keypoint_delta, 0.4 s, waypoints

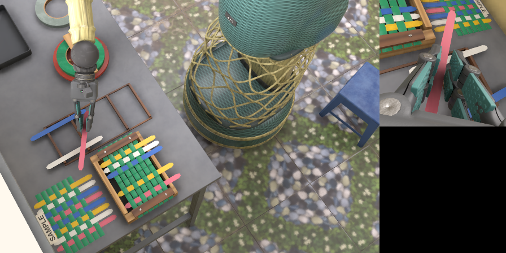R -238 1589 672, -2 64 -77, -100 0 3, 16. Base. Camera 1684, 6 92 39, 100 -7 0

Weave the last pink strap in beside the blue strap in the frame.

R685489467406494504422493532 B500500500
